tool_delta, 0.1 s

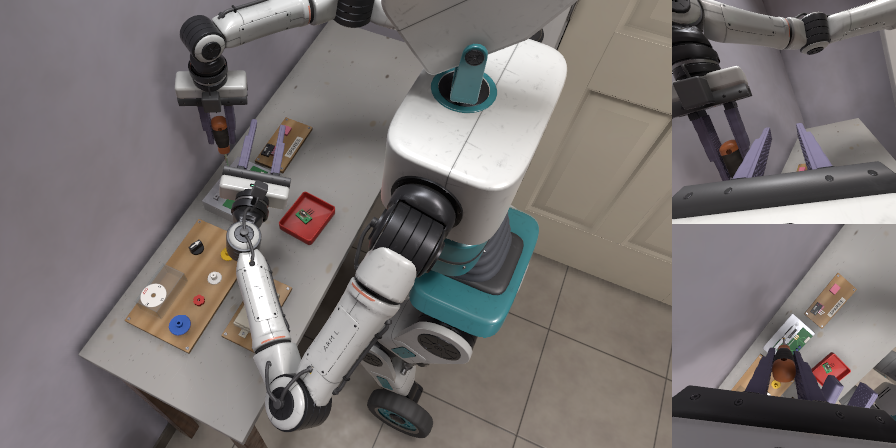R -247 902 782, -6 100 2, 100 5 7, 32. L -145 868 769, 11 -5 99, 98 20 -10, 47. Base. Camera 1887, -1 85 53, 100 1 0

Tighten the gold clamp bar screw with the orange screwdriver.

R500500503500500554468 L500500500
